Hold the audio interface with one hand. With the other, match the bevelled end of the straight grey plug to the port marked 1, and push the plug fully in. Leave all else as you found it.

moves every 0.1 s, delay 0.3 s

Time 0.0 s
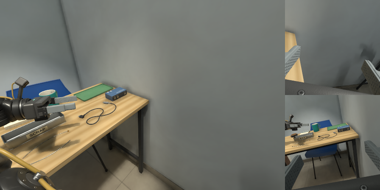C527 R585546306424507565565498576110e639588219 L436559352591507542542474413110e374502287

hold
R497501501 L500501502499499500500
R492503504499500499492 L500502505498497500495
R482507509499501498500 L500504510496494500500
R471511513498502498492 L499506516493490500491
R462514517497502497500 L499508521490487501500
R458516519497502496492 L499509523489485501495
R456517520497502496500 L499509524489485501500
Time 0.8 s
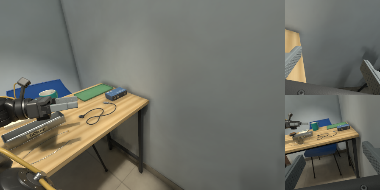C527 R580548309425509565565498576095e639588222 L436561356588509547547471417100e374502288

R456517520497502496493 L499509524489485500495
R455517521496502496500 L499509524489484500500
R455517521496502496492 L498510524489484501495e519486517
R455517520497503496500 L498510523489484501500e523485519
R456517520497503496492 L499510523489484501496
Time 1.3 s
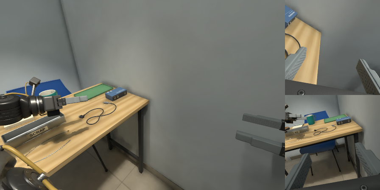C527 R557557319428518567568498573079e632590237 L436565368573521565567456440090e379497293

R456517520497502496500 L499510523489485501500e524486516
R455517520497502496493 L498510523489485501495e523487513
R455517520496503496500 L497510522489484500500e523487511
R455517520496503496492 L498509522489484500495e527486511
R455517521497502496500 L499509522488485501500e526487510
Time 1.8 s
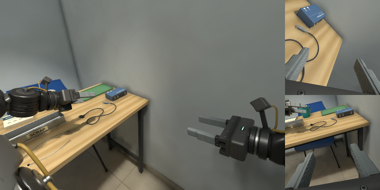C527 R533566330432527568570497571057e619589255 L435571381552536577580448470076e391490302

R456517521497502496492 L499510521488485501495e519491508
R456517520497503496500 L498510521489484501500e513495507
R455517520497503497494 L497510520489484501495e513498510
R457516520497502497500 L498509521489484501500e516498514
R461515518497502497500 L498509520488484501496e519499518
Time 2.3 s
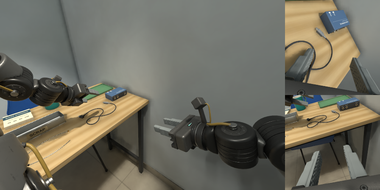C527 R510575340437536569573496568040e600587272 L434577392530553579584446505066e402484307

R471512514497502497500 L498510520489485501500e521501521
R480507509 L498509519489485501495e523502523
R490504505 L498509519489484501500e523504524
R497501502500501500497 L499509519489484501495e523507525
R500500500500500500497 L499510519489485500500e523509525
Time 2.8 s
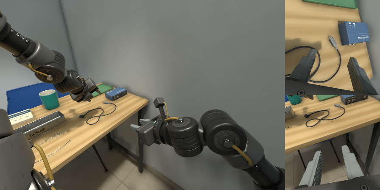C527 R490583349442543569575495566034e581585281 L433582403507569572579451538052e410484316

R500500500500500500500 L499509519489485500495e522511525
R500500500 L499509519489484501500e520515527
L499509518489485501495e518518527
L499509518489485501500e519521528
L500509519489485501496e521523529
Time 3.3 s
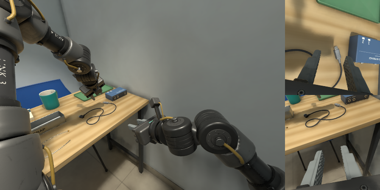C527 R488584350443544569576495565031e578585282 L432587414488582556563463568042e422488329

L500508518489485501500e521525528
L500507516490486500500e522526526
L500506512492489500500e518523520
L501504508495493500500e513517514
L501501504e507509508
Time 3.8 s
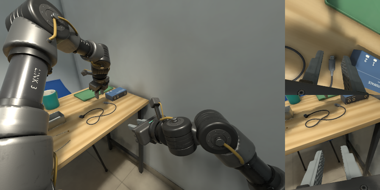C527 R488584350443544569576495565031e578585282 L432592424474592530539482590033e434502346

L500500501500499501500e503504503
hold
L500500500500500500500
hold
L500499500500500500493
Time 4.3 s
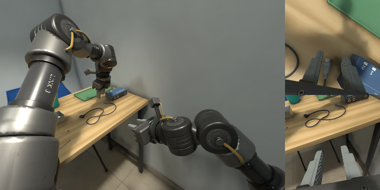C527 R488583350443544569576495565031e578585282 L432593426472593524533486593033e438507350

L501501500499500500500
L504505499498499501500
L507511499496499501500e508512509
L510516498494498502500e511519512
L508519498494498502500e511521513
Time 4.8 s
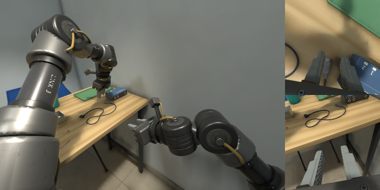C527 R488583350443544569576495565031e578585282 L432593427472593523533487594026e438508351

L506519499e507518511
L503514499498499500500e500514507
L501510499e498511505
L500505500e498506503
L500502500e499502501
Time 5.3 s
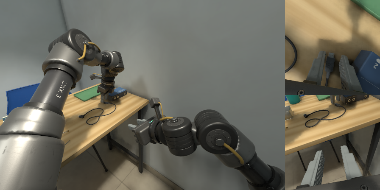C527 R488584350443544569576495565031e578585282 L436603426469594514530496595026e443517357

hold
L500499499500500500474
hold
L500500500
hold
hold
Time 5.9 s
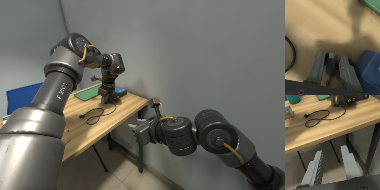C527 R488584350443544569576495565031e578585282 L436604426469594514530496595026e442519357

hold
L501495499
L503489498
L506482493500501500500
L510478487499503499500e492487493
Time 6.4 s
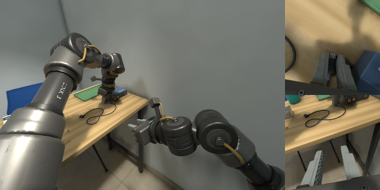C527 R488584350443544569576495565031e578585282 L436604426469594514530496595014e442519357

L517479477498505497500e483483489
L522487468496507495500
L527493460495509494500
L530497455495510493500
L531499453495510492500
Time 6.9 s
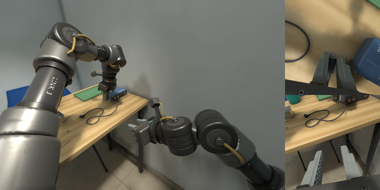C527 R488584350443544569576495565031e578585282 L442595419473595514535496594014e439513354

L531499452494510492500
L531499453494511492500
L532499453494511492500
L532499452494511492500
L531499452494510492500
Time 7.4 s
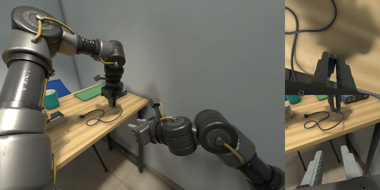C527 R488584350443544569576495565031e578585282 L458593395487599510552498586014e427505346

L531499452494510492500
L531499453494511492500
L529499456494510493500
L526499460495509494500
L519499470496507495500e498503502
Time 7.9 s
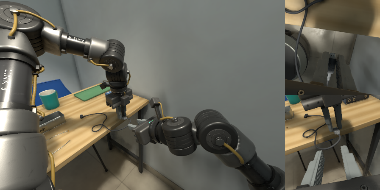C527 R488584350443544569576495565031e578585282 L474593371502600502567497574014e420503342

L513500481497504496500
L506501491
hold
hold
hold
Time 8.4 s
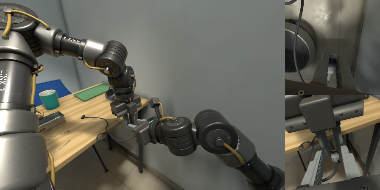C527 R488584350443544569576495565031e578585282 L484593355510599495575495566014e419503342

hold
hold
L500499500500501500500
hold
L500500500500500500500
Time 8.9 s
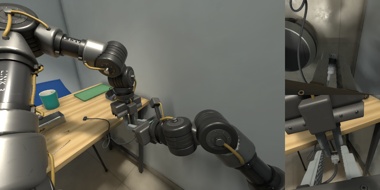C527 R488584350443544569576495565031e578585282 L484593355511599495575495566014e419503342

hold
hold
hold
hold
hold
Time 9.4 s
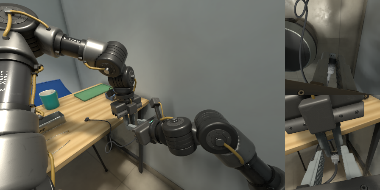C527 R488584350443544569576495565031e578585282 L484593355511599495576495565014e419503342

hold
hold
hold
hold
hold
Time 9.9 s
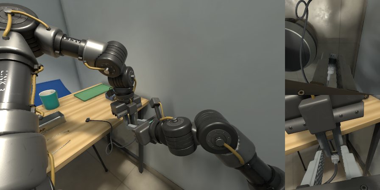C527 R488584350443544569576495565031e578585282 L484593355511599495576495565014e419503342

hold
hold
hold
hold
hold
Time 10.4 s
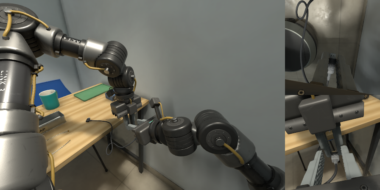C527 R488584350443544569576495565031e578585282 L484593355511599495576495565014e419503342

hold
hold
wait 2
R500503500
R500507501
R500512502
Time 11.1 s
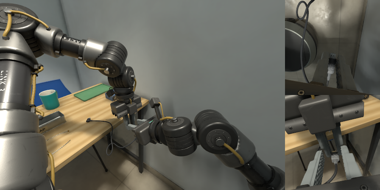C527 R488584350443544569576495565031e578585282 L484593355511599495576495565014e419503342

R499516502
R498516503
R498514504
R498508503
R498504502
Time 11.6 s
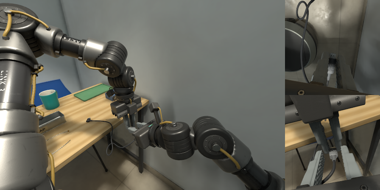C527 R487590351443544569576495565031e578590281 L484593355511599495576495565014e419503342

hold
hold
hold
R500500500500499500469
hold
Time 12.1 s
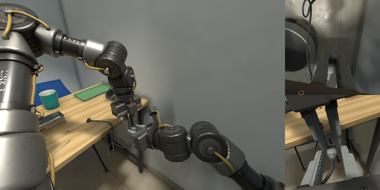C527 R487592352443544569576495565031e578591280 L484593355511599495576495565014e419503342

hold
hold
hold
hold
hold
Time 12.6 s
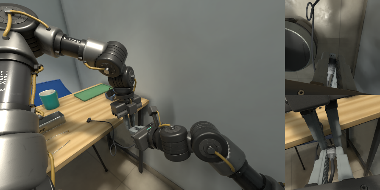C527 R487593352442544569575495566015e578591280 L484593355511599495576495565014e419503342

hold
hold
hold
hold
hold
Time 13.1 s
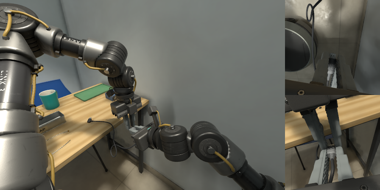C527 R487593352442544569575495566014e578591280 L484593355511599495576495565014e419503342

L500499499500500500518
hold
hold
L501500500
hold
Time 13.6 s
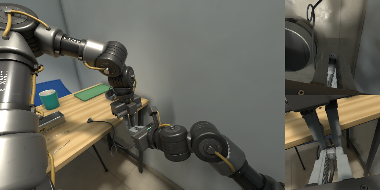C527 R487592352442544569575495566014e578591280 L484593355511599495576495565023e419503342

L500500500
L499497500
L499493501
L497488505501502500506
L495485510503504500500
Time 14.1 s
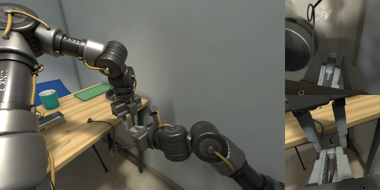C527 R487593352442544569575495566014e578591280 L484593355511599495576495565032e419503342

L491486519505507500512
L489491528507511501500
R501499500501500499500 L487497535509514501506
R503499499502500497500e500500500 L486500537510515501500
R505498498504499494500 L486500537510515501505
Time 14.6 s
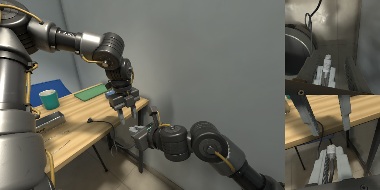C527 R487592352442544569575495566014e578591280 L481586361511599499580492559044e417501340

R507496496507498490500 L486500538511516501500
R509494495509498488500 L486500538511516500506
R510493495511497486500 L486500538510515500500
R511493495511497486500 L486500538510515501506
R511493495511497486500 L486501538511515501500
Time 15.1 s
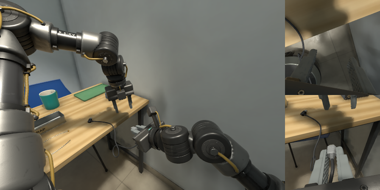C527 R489591351446544571572482566014e579590280 L474586381511598514594486532061e415502339

R511493495511497485500 L487501538511516501506
R511493495511497485500 L487500538510515500500
R511493495511497485500 L487500538510515500505
R511493495512497486500 L487500538511515500500
R511493495511497486500 L487499537511516501505e491514505
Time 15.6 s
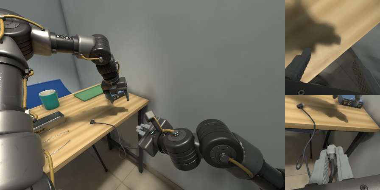C527 R495588349453542578560451563014e585582281 L467586401515595527599484501073e411505341

R510492495511497486500 L487499537511515501500
R510493495511497485500 L488500537510515500506
R511493495512497485500e510494496 L488500537510515500500
R511492495511497486500e510496496 L488499537511516500505
R510493495510498487500e509494497 L487499537511515501500
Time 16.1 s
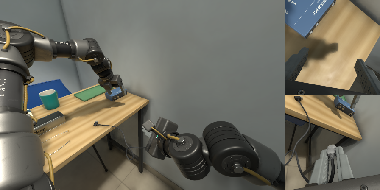C527 R500584346459537583540425553014e590576280 L459586421524589539595487471089e407512343

R507495496509498489500 L487500535510515501504
R505496497506498493500 L489500532509514500500
R503498498503499496500 L492499526508511500500
R501499499 L494499517505507500500
L497499510503504500500
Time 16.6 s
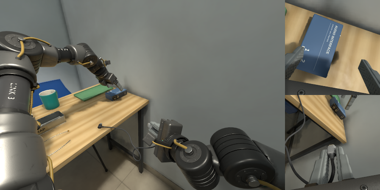C527 R505581344463530588518410539014e595573278 L453586440535582545583496444098e408518347

hold
hold
hold
hold
hold
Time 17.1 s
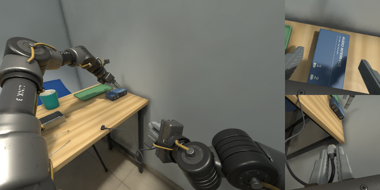C527 R506580343463529588516409537014e596572278 L451586447539579547577500436098e410522350

hold
hold
hold
hold
hold
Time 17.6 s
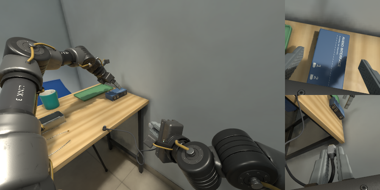C527 R506580343463529588516409537014e596572278 L451586447539579547577500436098e410522350

hold
hold
hold
L501504501
L502509502
L503516504
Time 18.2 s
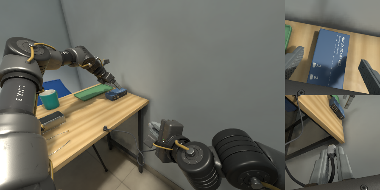C527 R506580343463529588516409537014e596572278 L451586447539579547577500436098e410522350

L505521506501500500497
L506525507
L506525507
L504519505
L503511503
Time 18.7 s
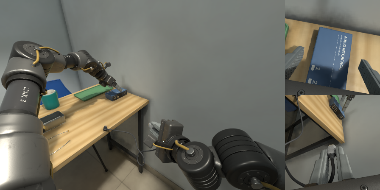C527 R506580343463529588516409537014e596572278 L452594449539579547577500436095e412527353

L502504501
hold
hold
L500500500500500500460
L500500500500500500460
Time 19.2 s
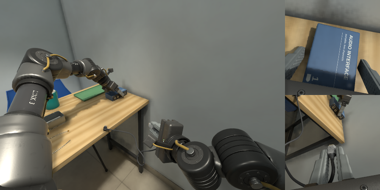C527 R506580343463529588516409537014e596572278 L454601451539579548577500436095e414530355

L500500500500500500460
L500500499500500500460
L500500499500500500490
L500500499499500500490
L500500499499500500490
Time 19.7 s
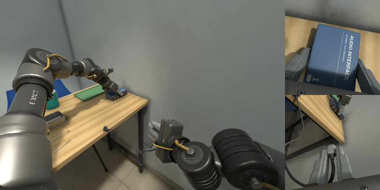C527 R506580343463529588516409537014e596572278 L454601451539579548577500436077e414530355

hold
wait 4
L501494498499499499500
L501488497498498499500
L502478494497495498490
L504471490496492498490
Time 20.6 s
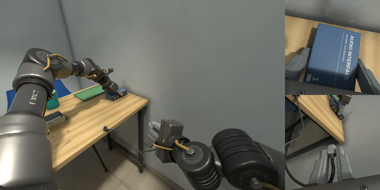C527 R506580343463529588516409537014e596572278 L454601451539579548577500436077e414530355

L506472484494490497490
L508480480492488496500
L510488478490486495500
L511492477489485495500
L511493476489485495500
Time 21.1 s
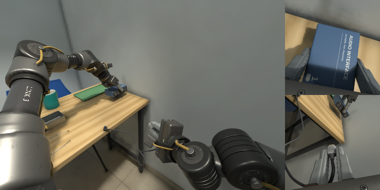C527 R506580343463529588516409537014e596572278 L455591446537581546584493446075e413523352

L511493476489485495500
L510493477490485495500
L510494477489485495500
L510493477489485495500
L510494478489485496500e499498498
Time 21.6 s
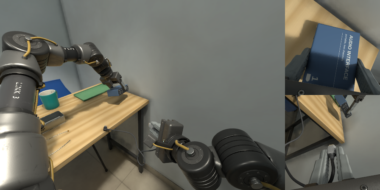C527 R506580343463529588516409537014e596572278 L460587435533586540593477473075e412518349

L510494478489485495500e499499499
L509495479489485495500
L509495480490485495500
L510495479490485495500
L509495480489485495500
